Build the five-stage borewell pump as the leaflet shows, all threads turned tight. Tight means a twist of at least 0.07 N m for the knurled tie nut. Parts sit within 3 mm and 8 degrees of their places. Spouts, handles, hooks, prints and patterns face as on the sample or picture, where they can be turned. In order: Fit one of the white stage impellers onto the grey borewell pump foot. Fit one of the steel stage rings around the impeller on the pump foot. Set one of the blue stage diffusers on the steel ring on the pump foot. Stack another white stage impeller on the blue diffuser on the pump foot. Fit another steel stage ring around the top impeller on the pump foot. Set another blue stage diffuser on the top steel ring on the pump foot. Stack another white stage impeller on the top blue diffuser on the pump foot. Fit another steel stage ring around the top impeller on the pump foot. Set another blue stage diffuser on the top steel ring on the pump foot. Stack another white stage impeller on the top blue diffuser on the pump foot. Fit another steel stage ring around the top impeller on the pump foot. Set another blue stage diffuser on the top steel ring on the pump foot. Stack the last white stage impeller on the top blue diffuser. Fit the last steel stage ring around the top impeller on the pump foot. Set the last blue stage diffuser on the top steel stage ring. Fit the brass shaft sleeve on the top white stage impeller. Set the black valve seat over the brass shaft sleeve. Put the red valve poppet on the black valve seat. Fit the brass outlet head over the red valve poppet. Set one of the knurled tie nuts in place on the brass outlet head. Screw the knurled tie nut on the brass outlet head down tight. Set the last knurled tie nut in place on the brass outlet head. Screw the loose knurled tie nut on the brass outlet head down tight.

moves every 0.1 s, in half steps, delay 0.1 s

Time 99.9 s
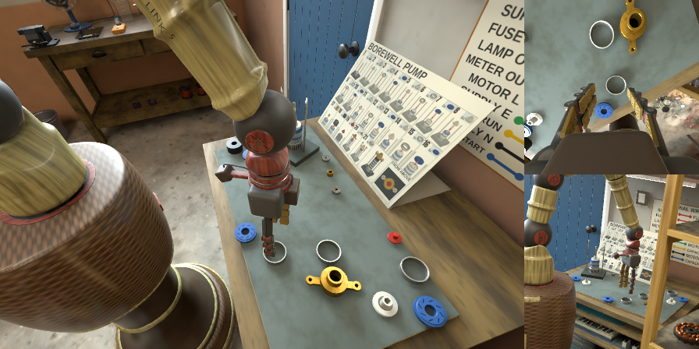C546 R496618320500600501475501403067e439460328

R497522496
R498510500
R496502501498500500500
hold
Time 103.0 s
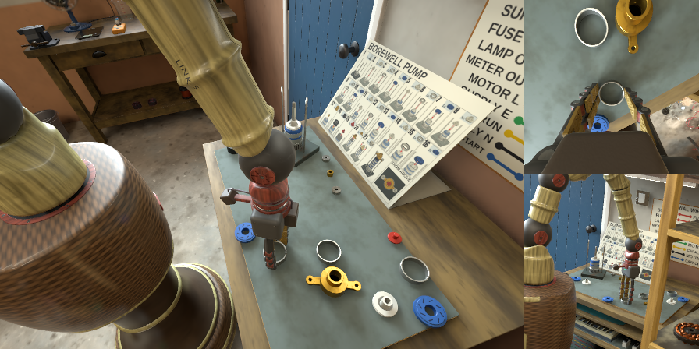C546 R496630318500600500475500403052e447468326

R498468502
R500446514
R500426528
R505418550
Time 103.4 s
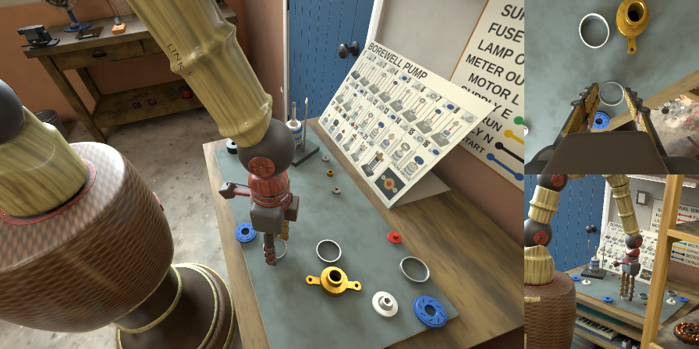C546 R496626319500600500475500403052e443464328

R510418567
R514422579
R514428585
R515432589502500500500
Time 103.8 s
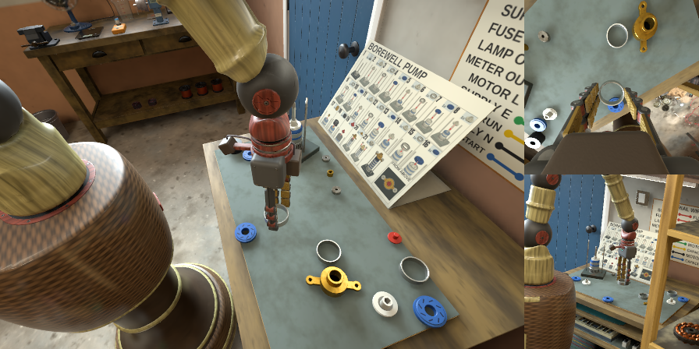C546 R498608332500600499475499403052e434455335

R515436591
R516438593
R516442595
R516444597
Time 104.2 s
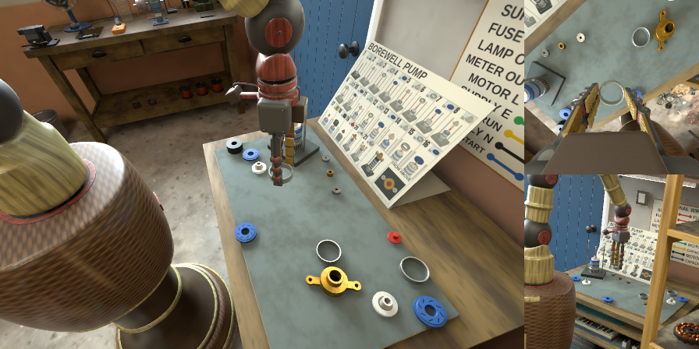C546 R502596348500600499475499403052e428450343

R516448597
R516452599
R516454599
R519456600
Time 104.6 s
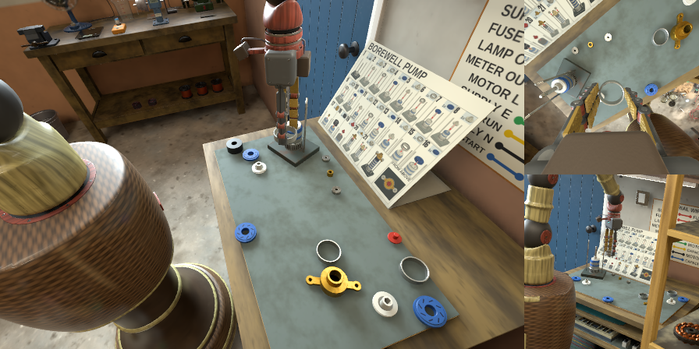C546 R506586368500600499475499403052e426449350

R519462600
R517470601
R516476599
R517490586
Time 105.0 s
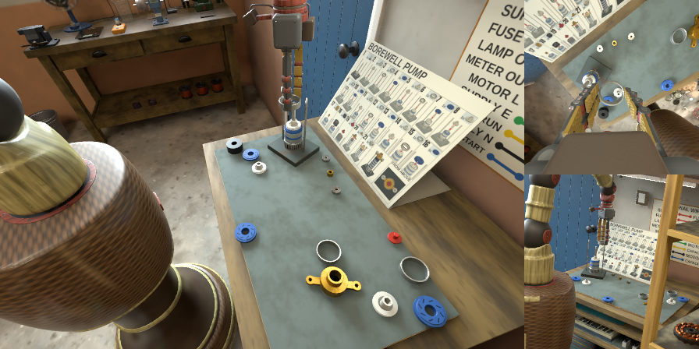C546 R510578390500600499475499403052e428450358

R512506569
R508526541
R503534520
R498534502
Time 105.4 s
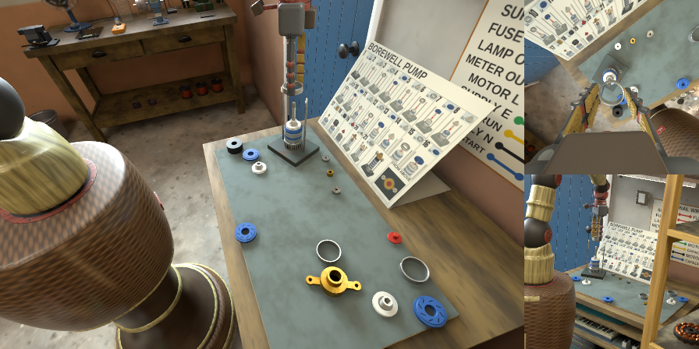C546 R513578407500600499475499403052e433454366

R498522498502500500500
R497510496
hold
hold
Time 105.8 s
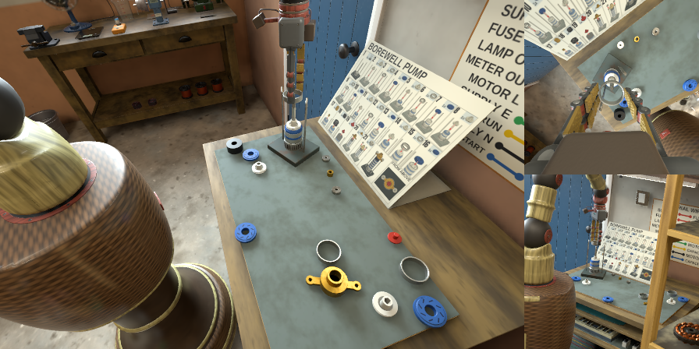C546 R513584409500600500475500403052e435456367

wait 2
R499496496
hold
R499496496
hold
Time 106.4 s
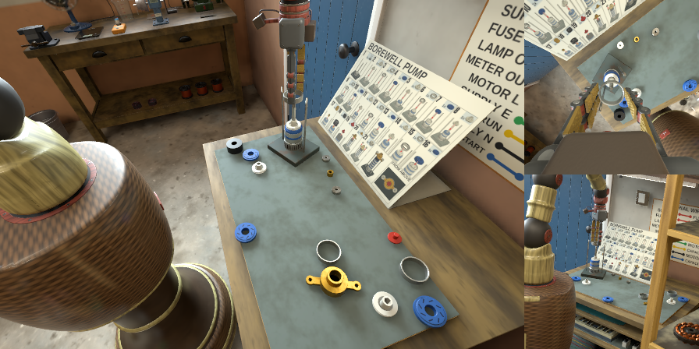C546 R514584408500600500475500403052e435456367

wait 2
R500508498
R500522498
R500542498
R500556498
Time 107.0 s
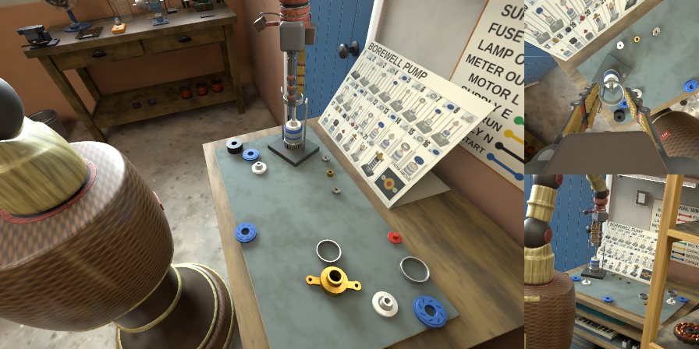C546 R514587408500600500475500403052e436457368

R498564498
R498562498
R498550498
R498538498
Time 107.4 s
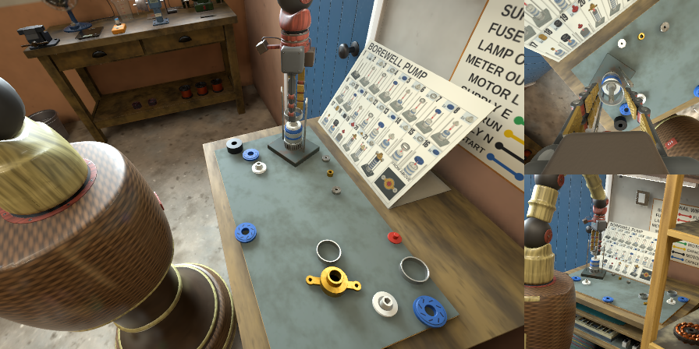C546 R514600408500600500475499403052e441463370

R500526498
R498518498
R500506498
hold
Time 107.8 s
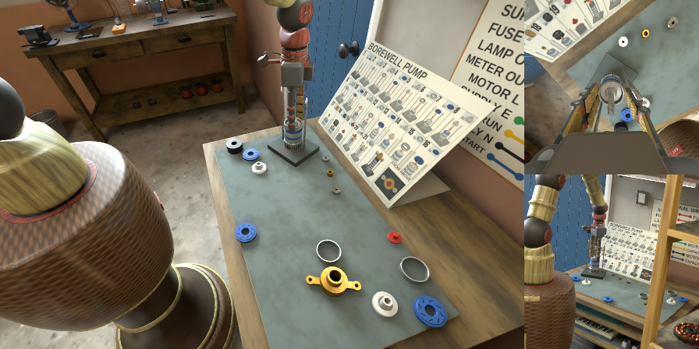C546 R514607408500600500475500403052e444466372

R498496498
hold
R498498500500500500512
hold
hold
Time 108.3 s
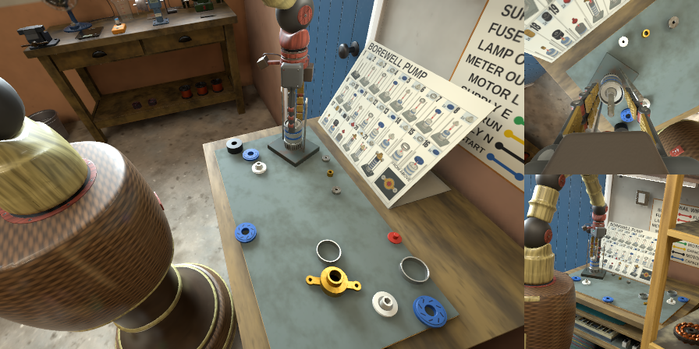C546 R514608408500600500475500403052e444467372

Re511498504
R500496498
hold
hold
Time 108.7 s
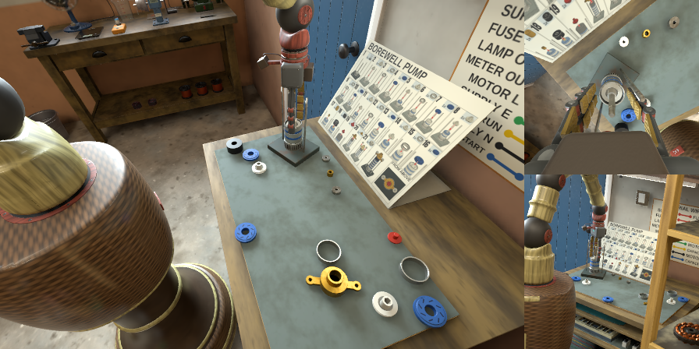C546 R514608408500600500475500403064e445466372

hold
R498484498
R498468498
R498440498500500500503
R495420497
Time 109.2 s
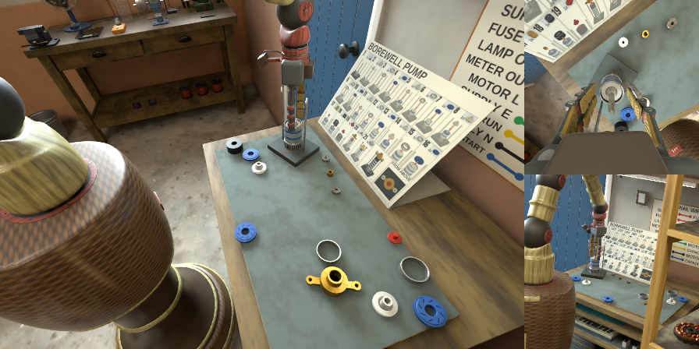C546 R514606408500600500475500403064e443465371

R498398498
R498392498
R493396497500504500500
R485412496500508500500
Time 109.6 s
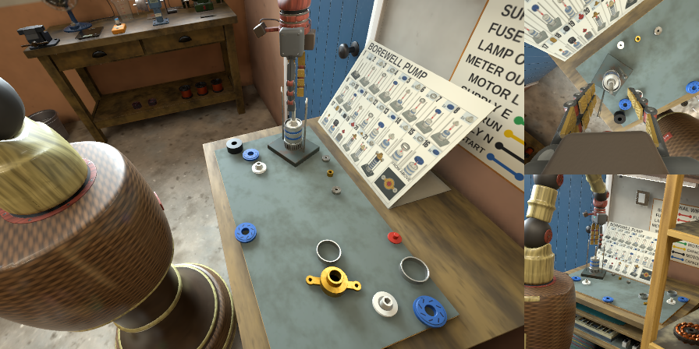C546 R514586408500600500475500403067e436456367

R467438495500510502500
R448466491500512502500
R430502488500516500500
R415530486500518500500
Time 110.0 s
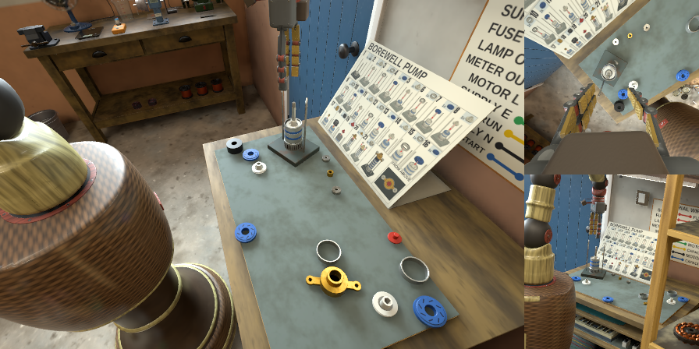C546 R508573407500600500469500405067e427449363

R413558484500520502500
R421572487500524502500
R433584487500524502500
R444590490500522500500
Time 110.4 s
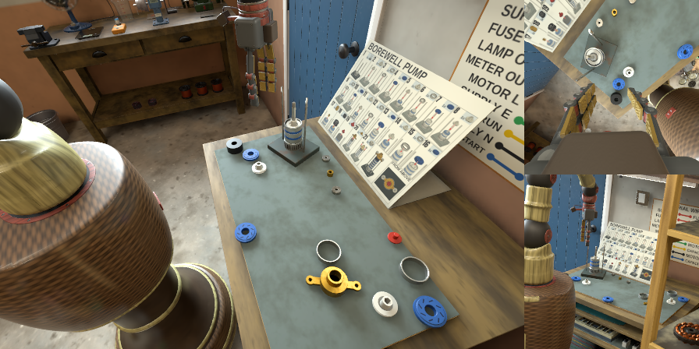C546 R490584405500600500455500411067e420448362

R454596491500522500500
R465600493500520500500
R479598495502516500500
R489590496502510500500
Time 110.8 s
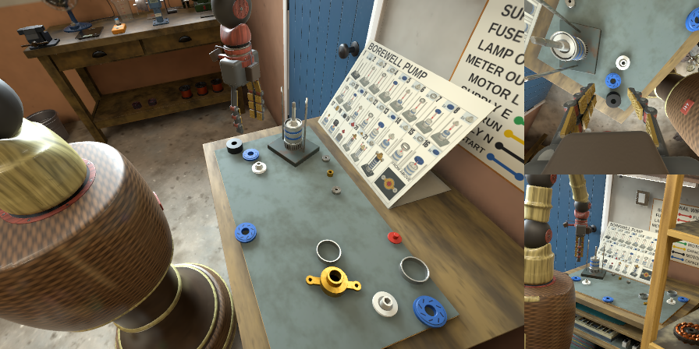C546 R480604403500600499441500419067e424453367

R497574496502506500500
R499558496
R499540496
R500524498
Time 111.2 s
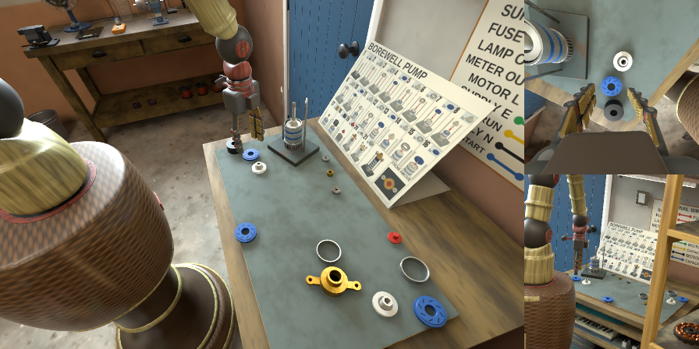C546 R479621403500600500437500423067e432462372

R498508498
hold
R500496498
hold
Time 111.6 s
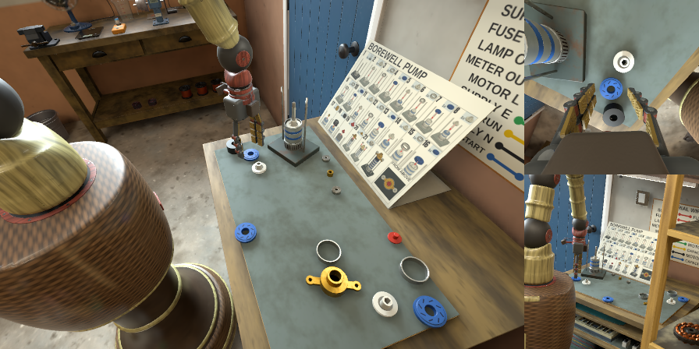C546 R479625403500600500437500423067e434464373

hold
hold
R500510498
R502522498500498500500
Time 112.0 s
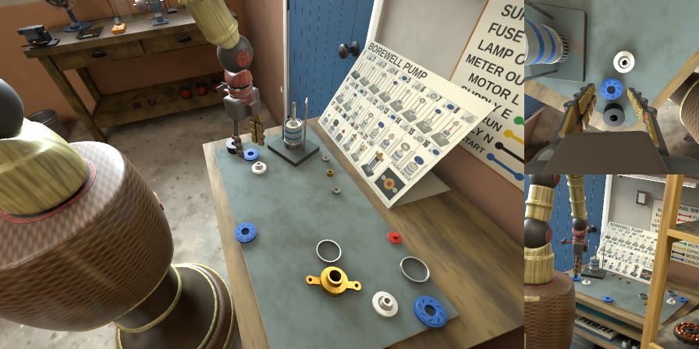C546 R479625403500600500437500422067e434464373

R501526496
R502520498
R500510498
hold
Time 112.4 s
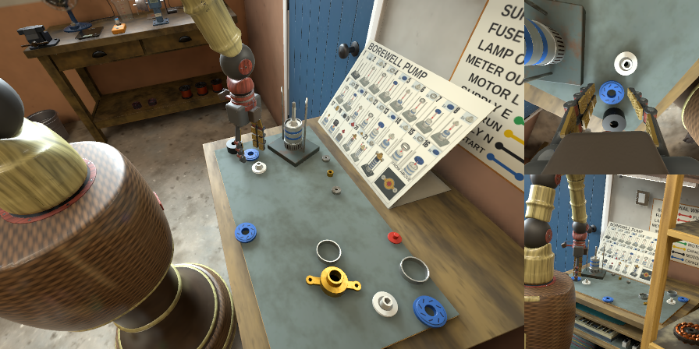C546 R479629403500600500438500422067e437468375

hold
R497496496500500500480
hold
hold
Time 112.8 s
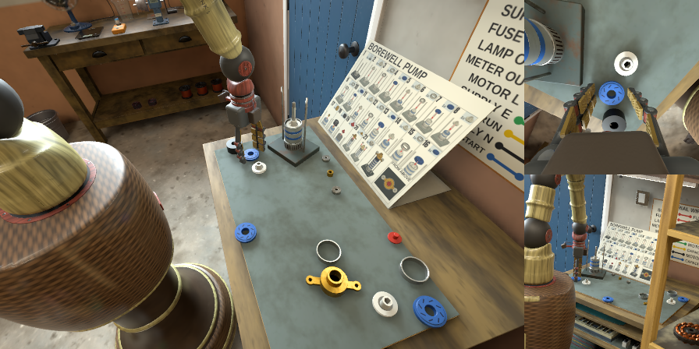C546 R479630403500600500438500422067e437468375

hold
hold
hold
hold
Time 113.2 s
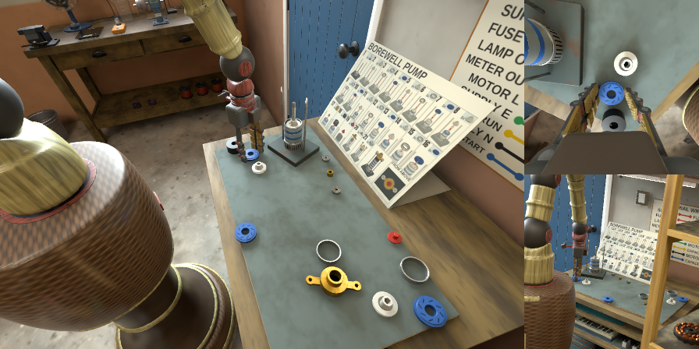C546 R479630403500600500438500422054e437468375

hold
R500494498
R500484498
R500468498
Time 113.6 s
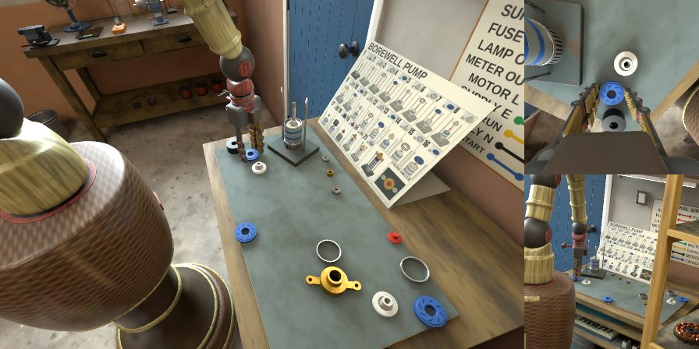C546 R479630403500600500438500422052e437468375

R502442500500496500500
R506418499500490500500
R514402500500486500500
R522394501500484500500
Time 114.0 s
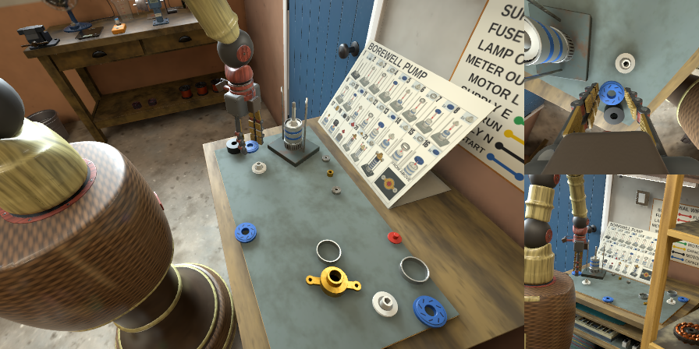C546 R480620403500600500440500420052e432461372

R533392503498482500500
R539394504498480502500
R547398505500480502500
R553400506500480500500
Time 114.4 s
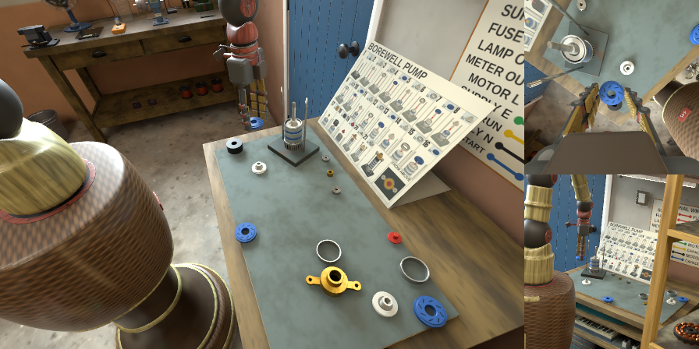C546 R486598404500600500451500413052e424452365

R562406507500480500500
R566414509500480500500
R570432508500482500500
R570456508500486498500
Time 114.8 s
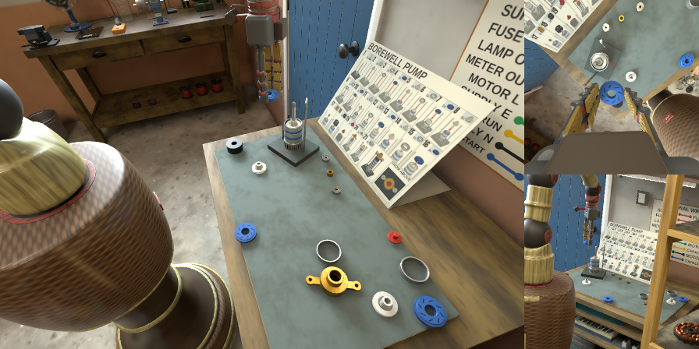C546 R497581405500600500463500407052e424449363

R560490507500488498500
R547518505500490500500
R529540502500492500500
R514548500500494498500
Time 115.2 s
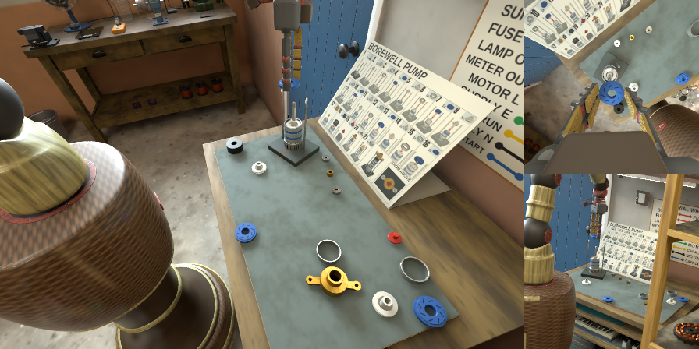C546 R512576408499600500473500404052e431452365

R504540497500496498500
R498524498
R498508498502498498500
hold
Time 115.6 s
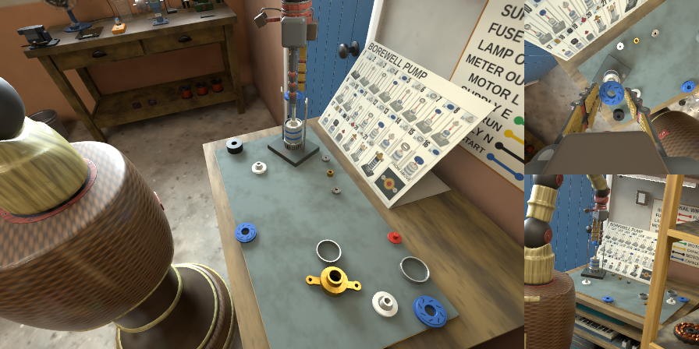C546 R514584408500600500476499403052e436456367

R500498498500500500500
hold
hold
R496510501500502500500
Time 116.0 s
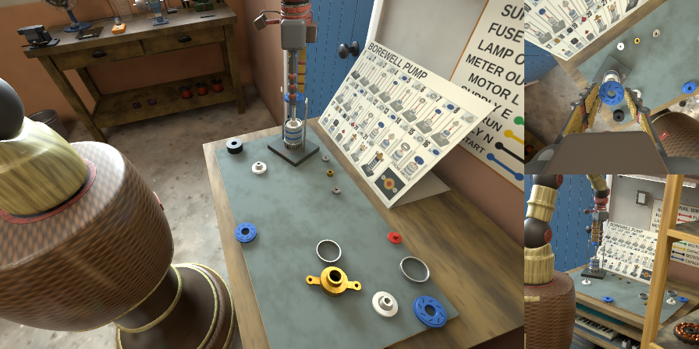C546 R514585408500600500477500403052e436456367

R496526501
R496552499
R498568498
R498566498
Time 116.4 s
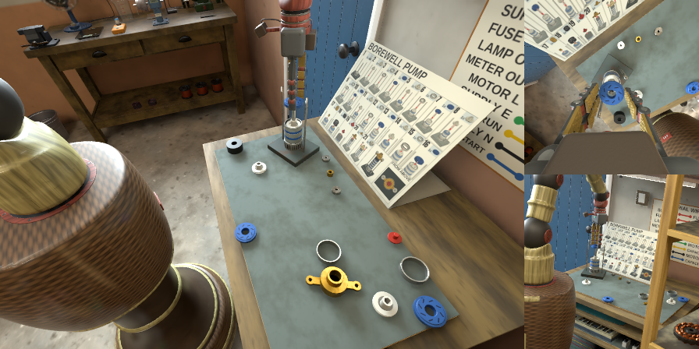C546 R514591408500600500476500403052e438459369

R500552498
R500536498
R495526497
R498510498
